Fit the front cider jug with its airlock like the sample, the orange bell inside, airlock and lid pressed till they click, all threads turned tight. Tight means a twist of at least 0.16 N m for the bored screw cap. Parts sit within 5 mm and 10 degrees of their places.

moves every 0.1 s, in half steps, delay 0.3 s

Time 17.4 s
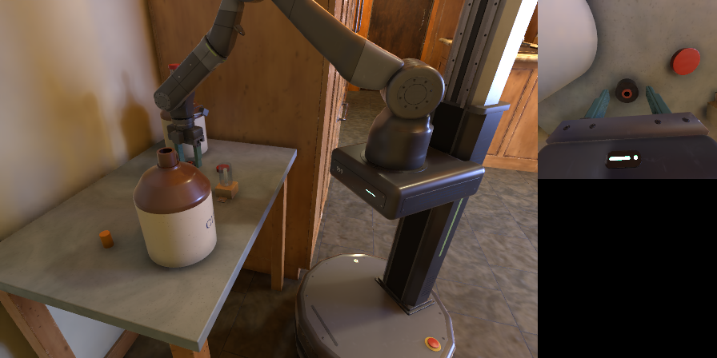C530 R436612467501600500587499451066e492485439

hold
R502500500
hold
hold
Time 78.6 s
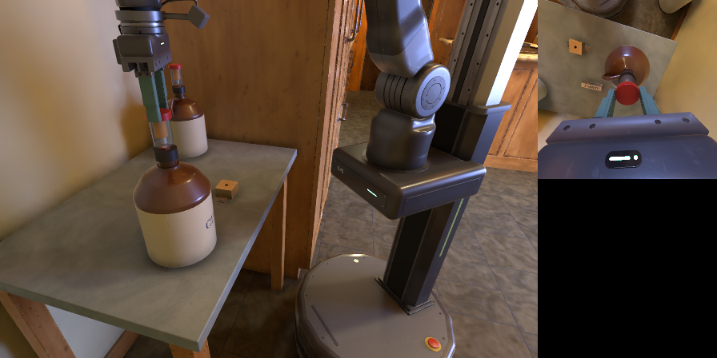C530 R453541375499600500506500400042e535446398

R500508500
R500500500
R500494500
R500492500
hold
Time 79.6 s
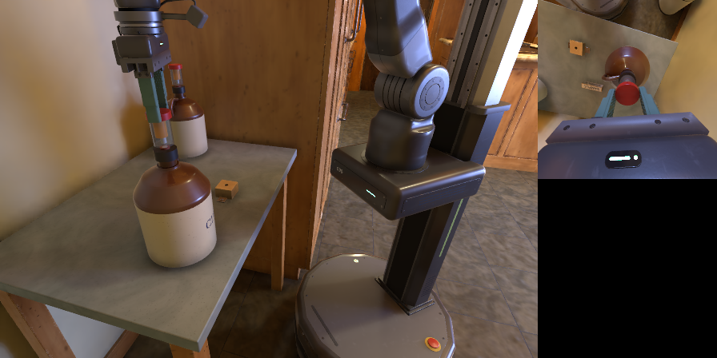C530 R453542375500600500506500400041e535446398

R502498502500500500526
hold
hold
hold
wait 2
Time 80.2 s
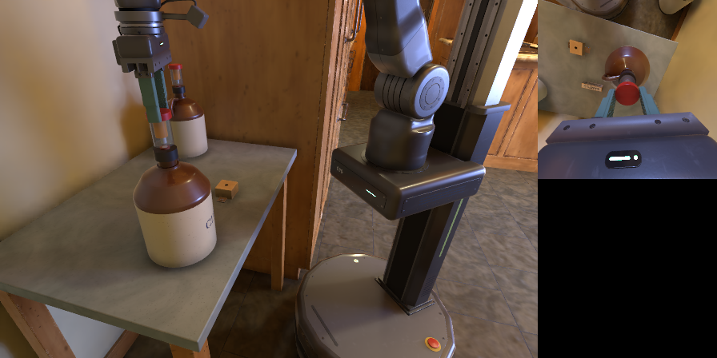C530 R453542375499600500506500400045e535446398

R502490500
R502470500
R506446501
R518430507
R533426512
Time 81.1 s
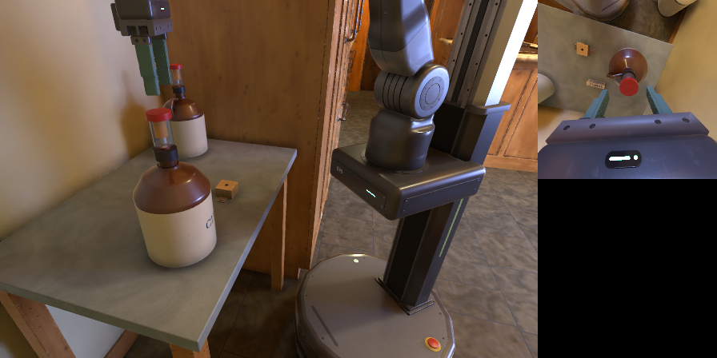C530 R456528376499600500506500400067e542442401

R533492512
R520500508
R511504504
hold
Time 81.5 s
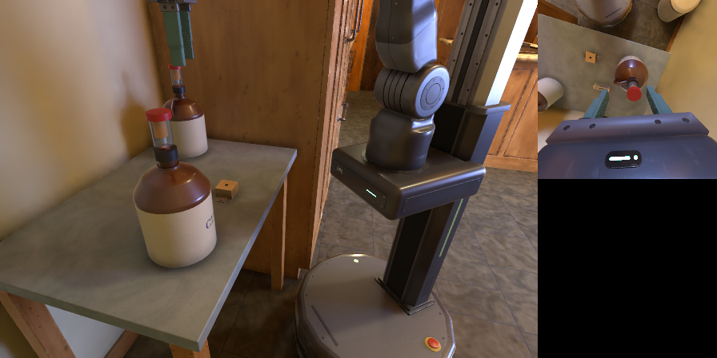C530 R467519380499600500506500400067e553437406

hold
hold
hold
hold
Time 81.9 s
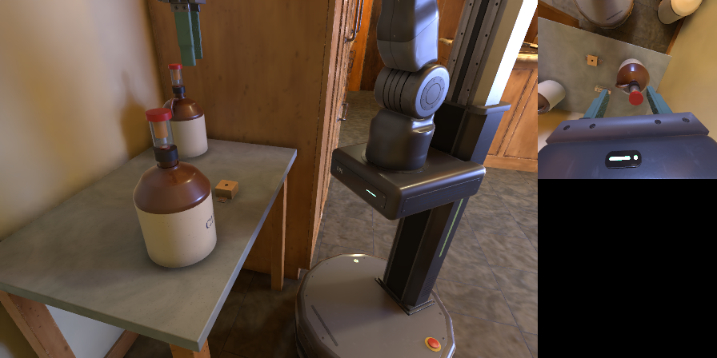C530 R469520381500600500506500400067e555436407

R500500502
hold
hold
R502500502
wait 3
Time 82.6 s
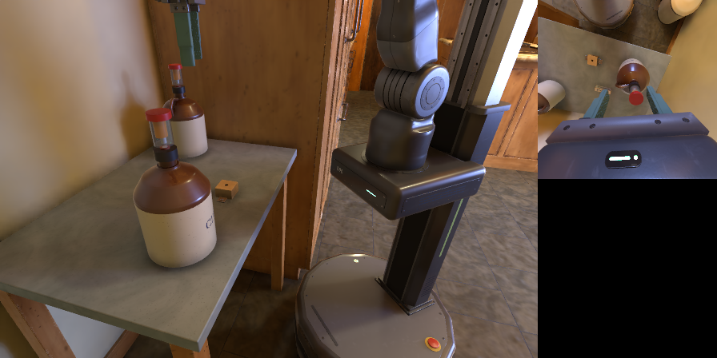C530 R469520381500600500506500400067e555436407

hold
hold
hold
hold
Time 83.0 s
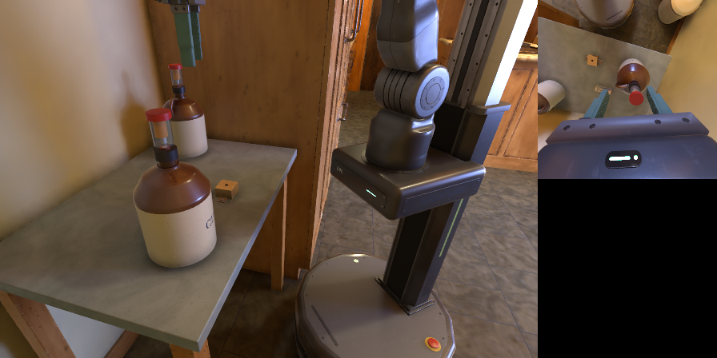C530 R469520381500600500506500400067e555436407

hold
hold
hold
hold
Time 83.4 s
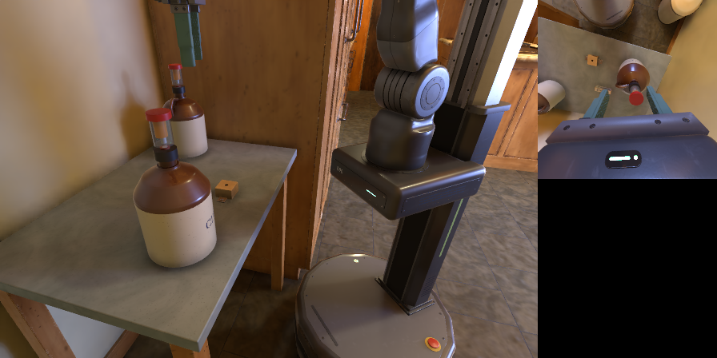C530 R469520381500600500506500400067e555436407

done
